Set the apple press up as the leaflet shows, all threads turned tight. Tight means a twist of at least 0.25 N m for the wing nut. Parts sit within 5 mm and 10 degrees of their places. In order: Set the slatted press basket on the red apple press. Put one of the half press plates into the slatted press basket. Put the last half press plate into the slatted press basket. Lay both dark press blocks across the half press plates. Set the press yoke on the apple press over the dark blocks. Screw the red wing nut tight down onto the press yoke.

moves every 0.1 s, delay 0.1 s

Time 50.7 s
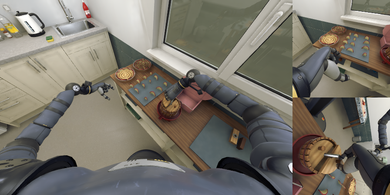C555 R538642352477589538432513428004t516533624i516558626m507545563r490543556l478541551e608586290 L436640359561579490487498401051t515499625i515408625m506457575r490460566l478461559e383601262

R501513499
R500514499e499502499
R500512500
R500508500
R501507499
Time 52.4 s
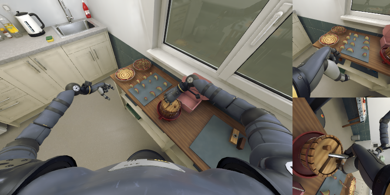C555 R538649352474588541431513429003t516533624i516558626m507545563r490543556l478541551e608589288 L436640359561579490487498401051t515499625i515408625m506457575r490460566l478461559e383601262

R502502498502500502500
R501502498
hold
R500500499
hold
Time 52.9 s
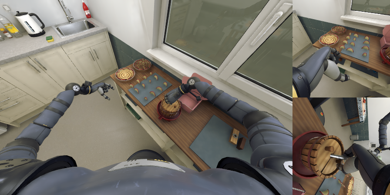C555 R538650351471585544430513430004t516533624i516558626m507545563r490543556l478541551e610590286 L436640359561579490487498401051t515499625i515408625m506457575r490460566l478461559e383601262

hold
R500501500t501516495i502485495 Lt500497500i500504500
Rt501505499i501495499 Lt500489500i500512500
Rt500499500i500501500 Li500512500
Rt500498500i500502500 Lt500490500i500512500
Rt501497500i500503500 Lt500491500i500512500
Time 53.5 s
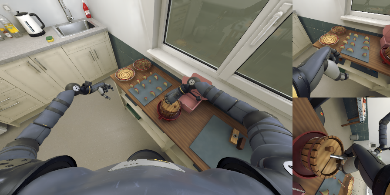C555 R539650351471585544430513430005t515532624i516559626m507545562r490543556l478541551e610590286 L436640359561579490487498401038t515490625i515417625m506457575r490460566l478461559e383601262

Rt501496500i500504500 Lt500491500i500505500
Rt500496500i499506500m500499505r500498504l500499502 Lt500491500i500505500
R500499500t499498500m500499504r500499504l501498505 Lt500498499i500506499m500500499
Rt499500500m500499507r500498507l500499504 Lt501485496i502521495m500500498r500499498l501500498
Ri500500499r500500504 Lt500497499i500504499m500499500r499500500l501500500
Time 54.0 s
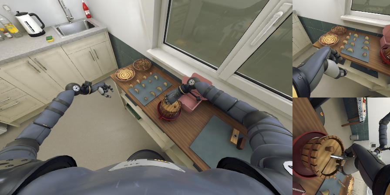C555 R539650351471585544430513430013t515527624i515566626m507544566r490541559l478540553e610590286 L436640359561579490487498401021t515479625i515428625m506457574r490460566l478461559e383601262

Rr500500503l500500502 Lt501485497i501511497m500499498r500500499l500500499
Rm499500502r500500502 Lt500505502i499490503m500500501r500500501l500500501
R500498500m499500502r500500502 L500498500i499492502m500500501r500500501l500500501
R500490500m500500502r500500502l500500502 L500491500500502500500
R499480499500502500500m500500502r500500502 L500482501500505500500
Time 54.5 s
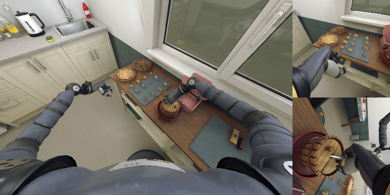C555 R539650351471585544430513430012t515528624i515566625m506543571r490541564l478540557e610590286 L436640359561579490487498401009t515471623i516436624m506457573r490460565l479461559e383601262

R491477497498509499500m500500502 L501477499500506500500
R482479495495518497500m500500502r500499501l501500501 L503478497500505500500
R478482495492524496500m500501502 L502486497
R479485497491527496500 L500495499
R482488498491529497500l500499501
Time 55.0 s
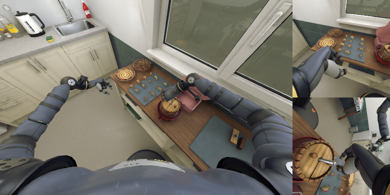C555 R533639350485589543416512447012t515528624i515566625m506543574r490540566l478540559e611587287 L436630358560579486479498402018t515476624i515430625m506456574r490460566l479461560e381598265

R485489499490529498500e495495509
R486490499490529499500
R485489498490529500500
R481489495490529501500
R477488494490529502500
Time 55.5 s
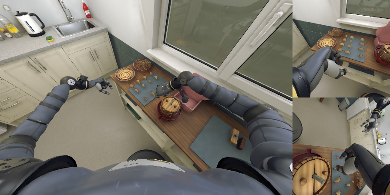C555 R525634348508596528401510495012t515528624i515566625m506544575r490540566l478539560e608586292 L436630358560579485479498402018t515476624i515430625m506456574r490460566l479461560e381597265

R474486493490529503500
R472485493491529504500
R473485494492529505500
R476487496492528506500
R482490499494523505500
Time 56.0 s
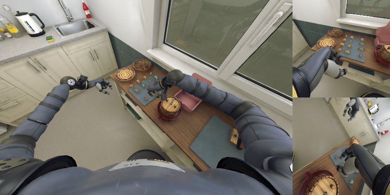C555 R511627344511599505411508546012t515528624i515566625m506544575r490540566l478539560e598589297 L436630358560579485479498402018t515476624i515430625m506456574r490460566l479461560e382597265

R488492500496516504500
R494496499498508503500
R499499499499503501500
R501500500
hold
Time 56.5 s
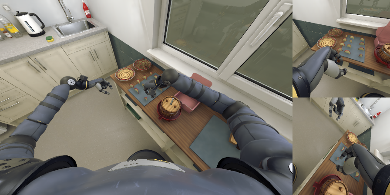C555 R505623343505600496426506566012t515528624i515566625m506544575r490540566l478539560e593592299 L436630358560579485479498402018t515476624i515430625m506456574r490460566l479461560e382597265

hold
B500500497
B500500491
B500500484
B500500478
B500500472
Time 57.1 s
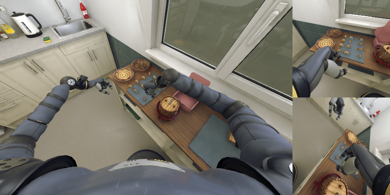C555 R506623344505600496426507566012t515528624i515566625m506544575r490540566l478539560e594592298 L437630358560579485479498402018t515476624i515430625m506456574r490460566l479461560e382598266

R501500500 L501499500500501500500 B500500466
B500500460
L501500501 B500500454
B500500449
L501500500 B500500444
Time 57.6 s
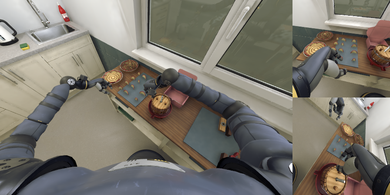C555 R506623344505600496426507566012t515528624i515566625m506544575r490540566l478539560e595592297 L437630358560579485478498402018t515476624i515430625m506456574r490460566l479461560e383598267

R501500499 B500500439
R501500499 B500500435
B500500431
R501500500 L501500500 B500500428
B500500424
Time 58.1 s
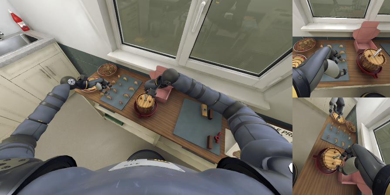C555 R506623343505600496426507566012t515528624i515566625m506544575r490540566l478539560e596592296 L437630358560579485478498402018t515476624i515430625m506456574r490460566l479461560e383598268

B500500422
B500500419
B500500418
B500500416
B500500415
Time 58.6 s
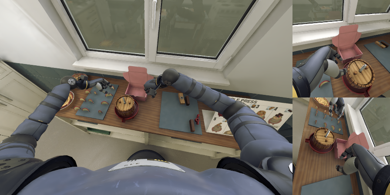C555 R506623343505600496426507566012t515528624i515566625m506544575r490540566l478539560e594592299 L437630358560579485478498402018t515476624i515430625m506456574r490460566l479461560e382598265

B500500414
B500500414
B500500415
B500500417
B500500418
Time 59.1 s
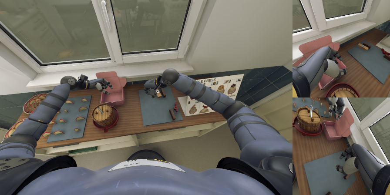C555 R506623343505600496426507566012t515528624i515566625m506544575r490540566l478539560e594592298 L437630358560579485478498402018t515476624i515430625m506456574r490460566l479461560e382598265

B500500420
B500500422
B500500425
B500500429
B500500433
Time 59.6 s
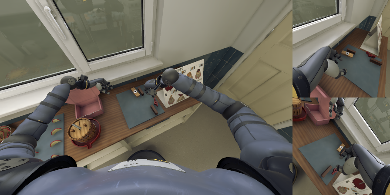C555 R506623343505600496426507566012t515528624i515566625m506544575r490540566l478539560e593592298 L437630358560579485478498402018t515476624i515430625m506456574r490460566l479461560e382598265

B500500437
B500500441
B500500446
B500500452
L499499499 B500500457
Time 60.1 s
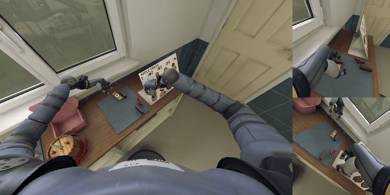C555 R506623343505600496426507566012t515528624i515566625m506544575r490540566l478539560e593592299 L437630358560579485478498402018t515476624i515430625m506456574r490460566l479461560e382598265

R499499500 B500500463
B500500468
R499500500 B500500475
L499500500 B500500481
B500500487
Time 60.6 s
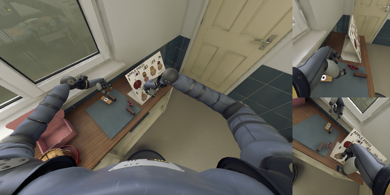C555 R506623344505600496426506566012t515528624i515566625m506544575r490540566l478539560e593592299 L437630358560579485478498402018t515476624i515430625m506456574r490460566l479461560e382598265

R499500499 L499500499 B500500493
L499500499
hold
hold
hold
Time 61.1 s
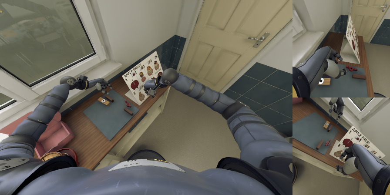C555 R506623343505600496426507566012t515528624i515566625m506544575r490540566l478539560e593592299 L436630358560579485478498402018t515476624i515430625m506456574r490460566l479461560e382597265

R499499501499501500500t500499500i500501500 L499501501500501501500
R491492506495504502500t500496500i500504500 L495507505501503505500
R482485511491509503500 L490515511503507509500
R472480514487516504500 L483524517505511514500
R466479514486522504500 L478531521507514519500
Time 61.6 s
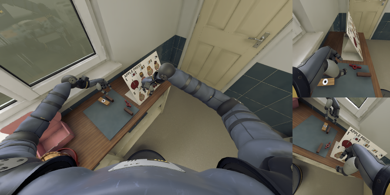C555 R501620346502599489430510571017t515525625i515569625m506544575r490540566l478539560e588591303 L434633361553583484473498404018t515476624i515430625m506456574r490460566l479461560e382597268

R466480510487526503500 L476534523509515521500
R469484504489527501500 L476534522510515520500
R471489499492528500500 L477533521512515519500
R472495496494529499500 L478532519512515518500
R474501493497530499500e472495506 L482526516510512515500
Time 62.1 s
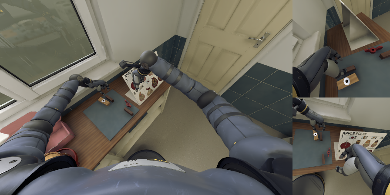C555 R482611348486594469474527593018t515524624i515570625m506544575r490540566l478539560e567588311 L419653374513599492446500416018t515476624i515430625m506456574r490460566l479461560e390598280

R476507490500530499500e481487508 L487518511508508510500
R479515487504529498500e482491505 L493509505504504505500
R481523485507528498500e477505498
R484533484510528499500e476518490
R487542484513526500500e480519488 L500499500
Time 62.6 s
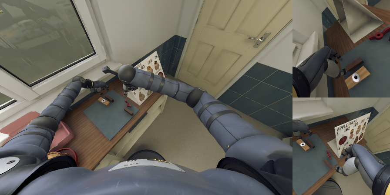C555 R470618343475596486526521594018t515524624i515570625m506544575r490540566l478539560e554586313 L414660378500600500438500422018t515476624i515430625m506456574r490460566l479461560e394598283

R492551486515524503500e486525483
R498558488517520505500e492532477
R504562490515514508500e504534475
R510560493512508510500e515531476
R512549496509503510500e518523480
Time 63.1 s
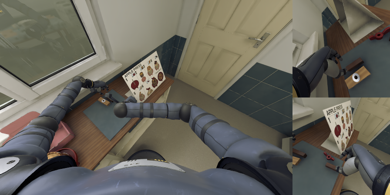C555 R468648338467592522558501582018t515524624i515570625m506544575r490540566l478539560e549601303 L414660378500600500438500422018t515476624i515430625m506456574r490460566l479461560e394598283

R509535497506501508500e514515486
R504518498503500504500
R501506499
hold
hold
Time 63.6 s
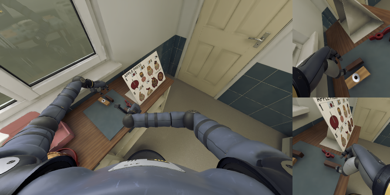C555 R470661337459586529559500581018t515524624i515570625m506544575r490540566l478539560e554608296 L414660378500600500438500422018t515476624i515430625m506456574r490460566l479461560e394598283

R497510503 L500511499501498501500
R494521505 L499524498501496501500
R492528505 L498532497500496500500
R493529504 L498531499500497500500
R496523502e491509488 L500525499500498500500
